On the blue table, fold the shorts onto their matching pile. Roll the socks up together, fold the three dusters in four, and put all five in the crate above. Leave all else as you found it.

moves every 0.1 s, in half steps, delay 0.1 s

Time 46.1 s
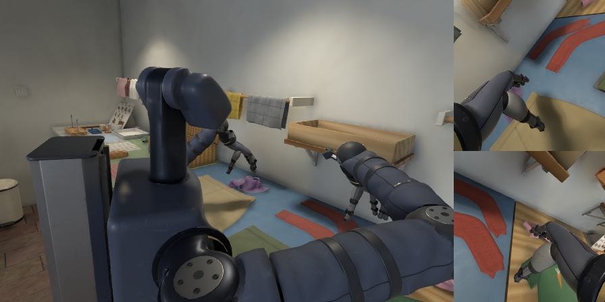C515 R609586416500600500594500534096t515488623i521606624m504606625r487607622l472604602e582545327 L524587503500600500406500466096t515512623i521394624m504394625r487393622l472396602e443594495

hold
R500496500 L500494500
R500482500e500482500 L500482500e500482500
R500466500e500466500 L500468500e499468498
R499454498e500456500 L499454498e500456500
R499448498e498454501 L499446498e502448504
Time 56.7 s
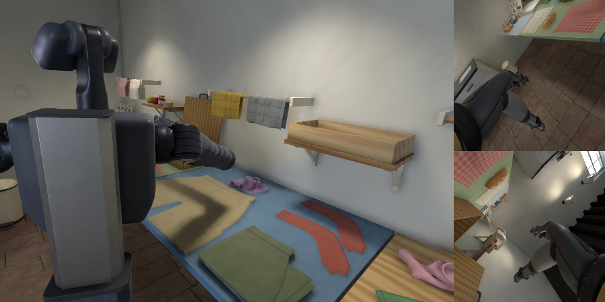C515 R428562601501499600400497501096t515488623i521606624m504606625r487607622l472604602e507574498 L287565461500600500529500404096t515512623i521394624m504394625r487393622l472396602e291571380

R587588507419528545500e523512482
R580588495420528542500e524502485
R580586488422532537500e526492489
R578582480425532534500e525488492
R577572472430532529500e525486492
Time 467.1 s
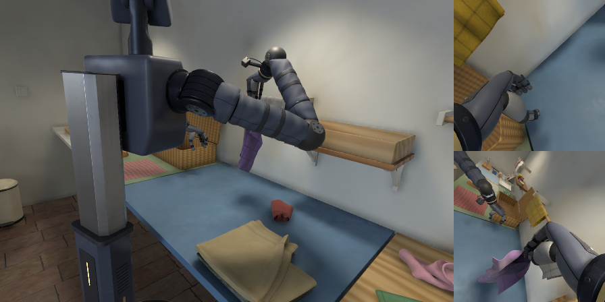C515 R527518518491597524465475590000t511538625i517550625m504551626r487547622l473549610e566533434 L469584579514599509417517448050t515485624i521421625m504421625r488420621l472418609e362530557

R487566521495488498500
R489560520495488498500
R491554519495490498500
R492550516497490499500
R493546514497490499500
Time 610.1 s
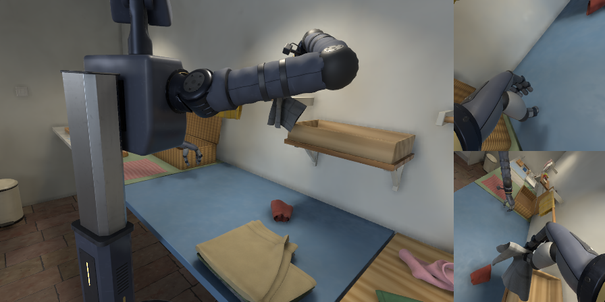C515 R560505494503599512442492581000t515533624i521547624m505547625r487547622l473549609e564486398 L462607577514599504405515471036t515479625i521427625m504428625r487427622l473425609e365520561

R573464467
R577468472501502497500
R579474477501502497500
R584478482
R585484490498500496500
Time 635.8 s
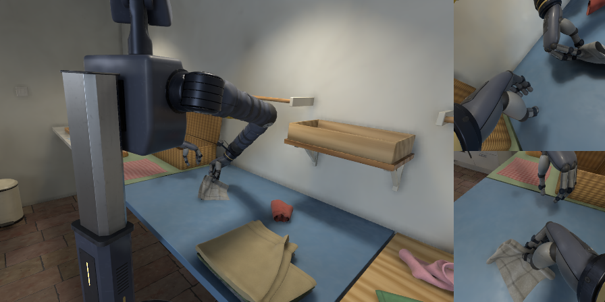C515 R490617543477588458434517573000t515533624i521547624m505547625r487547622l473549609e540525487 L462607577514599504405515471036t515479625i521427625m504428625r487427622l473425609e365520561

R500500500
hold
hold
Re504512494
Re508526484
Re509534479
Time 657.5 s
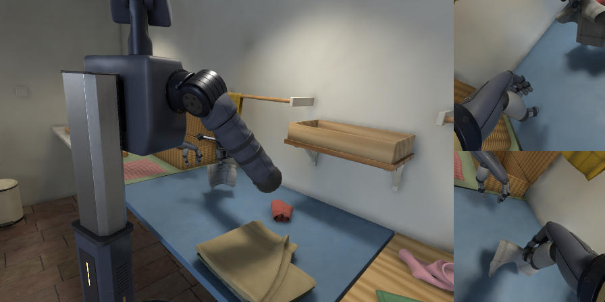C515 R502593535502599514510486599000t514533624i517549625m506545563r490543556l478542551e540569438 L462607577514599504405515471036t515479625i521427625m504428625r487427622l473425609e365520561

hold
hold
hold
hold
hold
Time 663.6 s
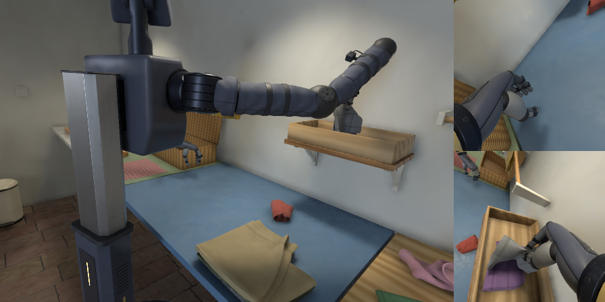C515 R617513493499600503476497597000t515533624i517549625m506545563r490543556l478542551e571507433 L462607577514599504405515471036t515479625i521427625m504428625r487427622l473425609e365520561

R500500500
hold
hold
hold
hold
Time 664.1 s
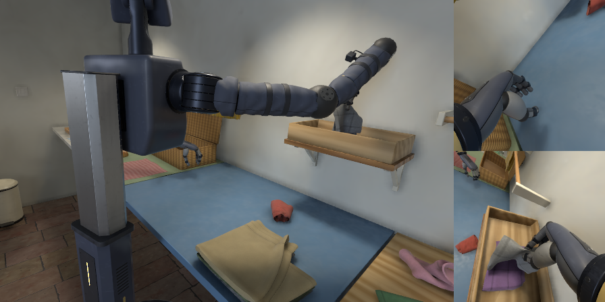C515 R617513493500600503476497597000t515533624i517549625m506545563r490543556l478542551e571507433 L462607577514599504405515471036t515479625i521427625m504428625r487427622l473425609e365520561

hold
hold
hold
hold
R500502500
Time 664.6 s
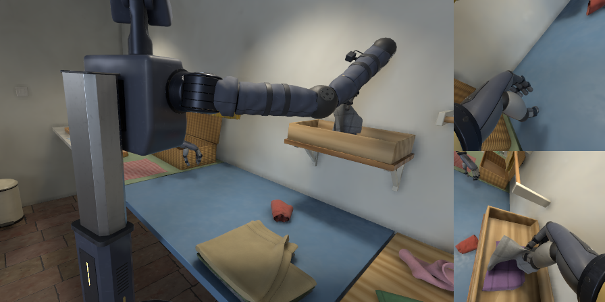C515 R617513493500600503476497597000t515533624i517549625m506545563r490543556l478542551e571507433 L462607577514599504405515471036t515479625i521427625m504428625r487427622l473425609e365520561

R499506498
R499512498498498501500
R501516497498496501500
R500522500497496499500
R500524500497496499500
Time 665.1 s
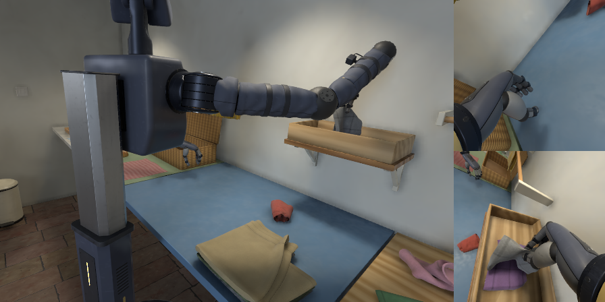C515 R617517492500600502474498596000t515533624i517549625m506545563r490543556l478542551e571508432 L462607577514599504405515471036t515479625i521427625m504428625r487427622l473425609e365520561

R496524506497494499500
R491524510496492500500
R487520516495492498500
R483512520495492498500
R480506524495490498500
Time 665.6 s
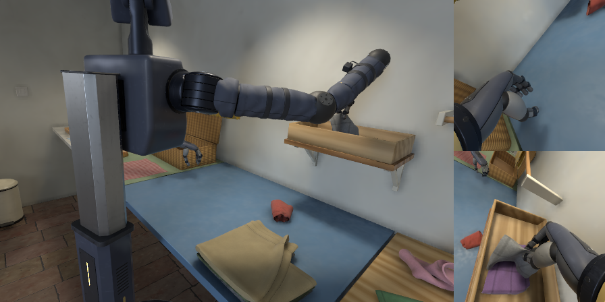C515 R614523495501600498467503594000t515533624i517549625m506545563r490543556l478542551e570511434 L462607577514599504405515471036t515479625i521427625m504428625r487427622l473425609e365520561

R480506524495490498500
R481508523496492500500
R483510520497492499500
R483512520497492499500
R484514520497492499500
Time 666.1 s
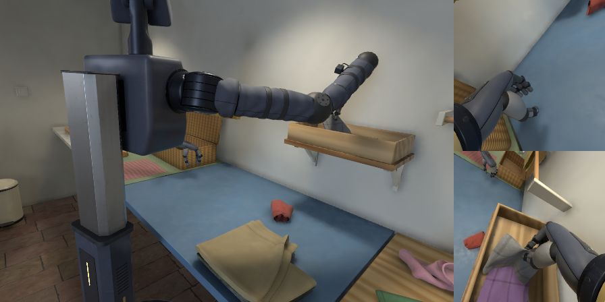C515 R609525501503600494459507591000t515533624i517549625m506545563r490543556l478542551e570512439 L462607577514599504405515471036t515479625i521427625m504428625r487427622l473425609e365520561

R484516520497492499500
R484518520497492499500
R485520517497492499500
R489520515500494500500
R490520513500494500500
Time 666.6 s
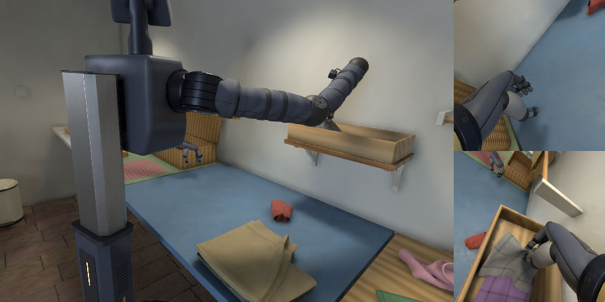C515 R606530506504600492453509588000t515533624i517549625m506545563r490543556l478542551e569515441 L462607577514599504405515471036t515479625i521427625m504428625r487427622l473425609e365520561

R491518510500494500500
R493514509500494500500
R494510507
R495508504500498500500
R497506503
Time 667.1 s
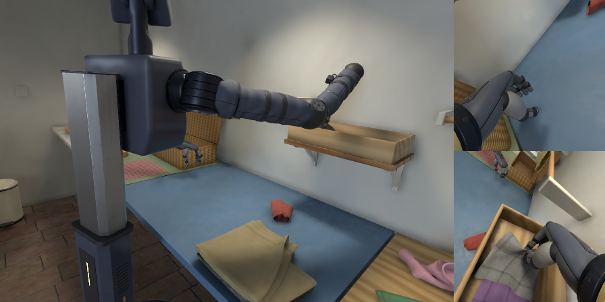C515 R604534509504600492449509586000t515533624i517549625m506545563r490543556l478542551e568517442 L462607577514599504405515471036t515479625i521427625m504428625r487427622l473425609e365520561

R499504503500498500500
hold
hold
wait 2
R498502501
R497506503
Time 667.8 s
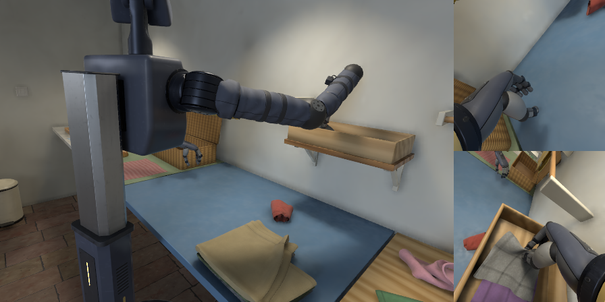C515 R604535509505600492449509585000t515533624i517549625m506545563r490543556l478542551e568517443 L462607577514599504405515471036t515479625i521427625m504428625r487427622l473425609e365520561

R496510506500498500500
R495514509500496500500
R495516509500496500500
R495516509500496500500
R495518509
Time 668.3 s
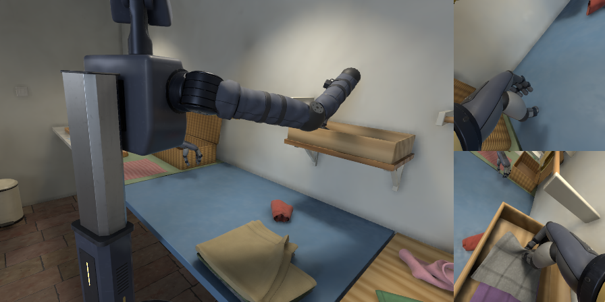C515 R602539511505600492446509584000t516533624i517549625m506545563r490543556l478542551e568519444 L462607577514599504405515471036t515479625i521427625m504428625r487427622l473425609e365520561

R496518506500498500500
R497518503
R497516503502498499500
R497512503
R498508501500498500500
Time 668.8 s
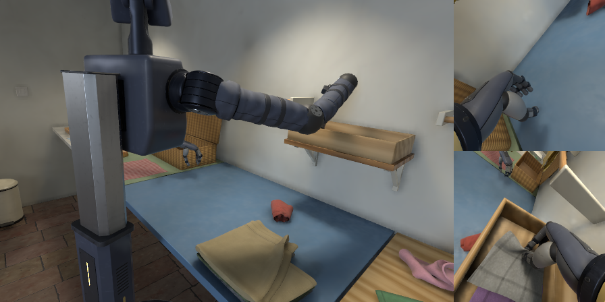C515 R602543513505600493445509583000t516533624i517549625m506545563r490543556l478542551e567521444 L462607577514599504405515471036t515479625i521427625m504428625r487427622l473425609e365520561

hold
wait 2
R500498500t502526490i505476487m500500501r500499501
R499498503t501512496i502494496m500499505r500498503l501498502
R497496503t500495500i499515501m500499509r500499505l500499504
R497496503t499488500i498522500m500501508r500498506l500498505
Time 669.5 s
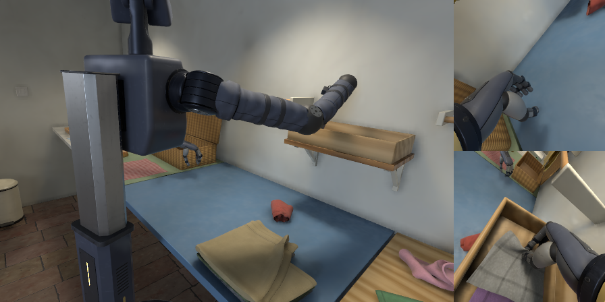C515 R601544513505600493444509583000t516533624i517550625m506544564r490542557l478541551e567521444 L462607577514599504405515471036t515479625i521427625m504428625r487427622l473425609e365520561

R497496503t499485501i497523500m500500506r500499504l500499504
R497496503t499490501i498514500m500500502r500500502l500500502
R496494502t500497500i499504500m500500501r500500502l501500502
R496492502i500499500m500500501r500500502
R497490503r500500502
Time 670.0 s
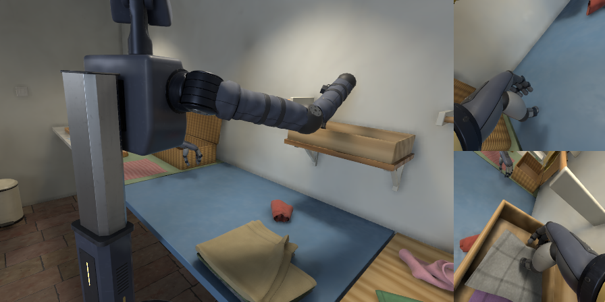C515 R601542514505600493444509582023t515521624i515574625m506544573r490541563l478540557e567521445 L462607577514599504405515471036t515479625i521427625m504428625r487427622l473425609e365520561

R495488504r500500502l500500502
R496482502501502502500
R497474499503504503500e504488494
R500466496506508504500r500499501
R501462491508512503500
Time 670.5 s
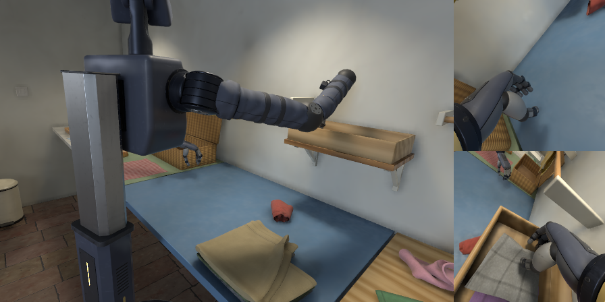C515 R600537514503600494446507584022t515521624i515573625m506544574r490541566l478539560e568518444 L462607577514599504405515471036t515479625i521427625m504428625r487427622l473425609e365520561

R500456489509516505500
R500456489509518505500
R502460488508516503500
R500468489508514503500
R499476492506510504500
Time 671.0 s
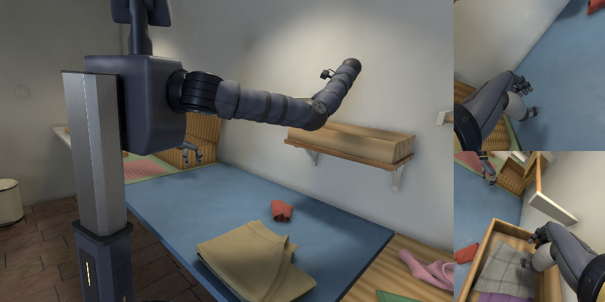C515 R600526512500600502459498591022t515521624i515573625m506544574r490540566l478539560e569517439 L462607577514599504405515471036t515479625i521427625m504428625r487427622l473425609e365520561

R501486491503506503500
R500492496503502501500
hold
hold
hold
R496494500500502500500t500495500i500504500 L499492503t500505500i500495500m500495500r500495500l500495500
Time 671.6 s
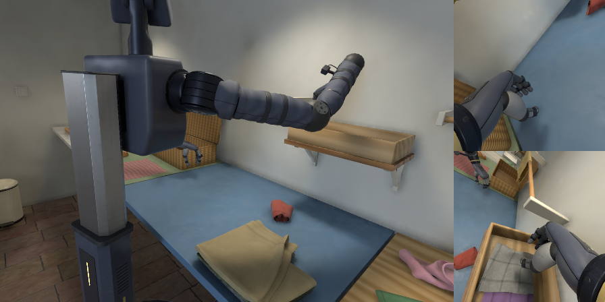C515 R600523511498600505462495593022t515521624i515573625m506544574r490540566l478539560e569517438 L462607577514599504405515471036t515479625i521427625m504428625r487427622l473425609e365520561

R491486499503506501500 L500482504
R486478497504510500500 L501472508499498498500
R481470497504512500500 L502466510i500499500
R477462497505514502500 L502456514500498496500
R473458498507516501500 L503448516500496496500
